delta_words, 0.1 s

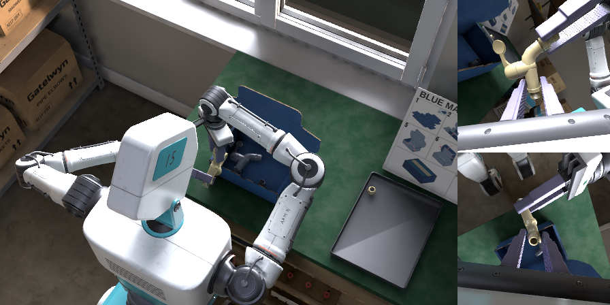R -89 1577 974, -2 100 1, -44 -2 90, 33. L -116 1646 925, 91 3 -42, -16 -90 -41, 28. Base. Camera 2549, -3 85 53, 100 3 0

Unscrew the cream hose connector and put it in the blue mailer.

R right 0 tipnear 1 cw 25 L right 0 tipaway 0 close 28 B500500500
